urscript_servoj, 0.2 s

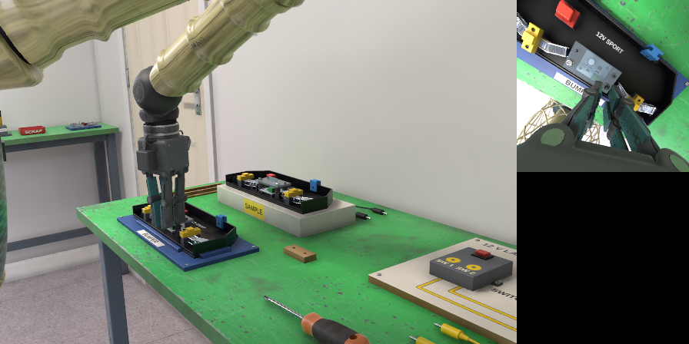R joints 113 23 61 133 93 61 86, 466 26 58, 0 0 -100, 30 -95 0, 14. Torso joints 589. Camera 107 -867 350, 52 83 -22, 84 -54 -4
servoj([1.9787, 0.4022, 1.0644, 2.3196, 1.6311, 1.0717, 1.5026])
rq_move(224)
set_torso([0.589])

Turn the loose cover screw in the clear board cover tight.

servoj([1.9690, 0.4258, 1.0715, 2.3189, 1.6302, 1.0873, 1.0557])
set_torso([0.588])
